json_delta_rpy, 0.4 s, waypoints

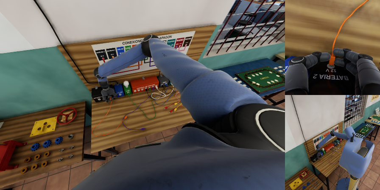R 754 101 36, -1 4 -100, 0 100 4, 7, tips 0 -17 158, 15 10 161, -15 15 160. Base. Head -20 54. Camera 127 -28 884, 55 -20 -81, -34 -94 0

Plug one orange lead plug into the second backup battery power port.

{"arm": {"position": {"x": 11.2, "y": -0.3, "z": -0.3}, "rotation": {"roll": 0.0, "pitch": -0.1, "yaw": 0.0}, "grip": 0.00, "thumb": {"thumb_x": 0.0, "thumb_y": 10.5, "thumb_z": -5.5}, "index": {"index_x": 0.0, "index_y": -9.5, "index_z": -5.5}, "middle": {"middle_x": 0.0, "middle_y": -10.2, "middle_z": -5.1}}, "base": {"forward": 0.1, "left": 0.0, "turn_left": 0.0}}
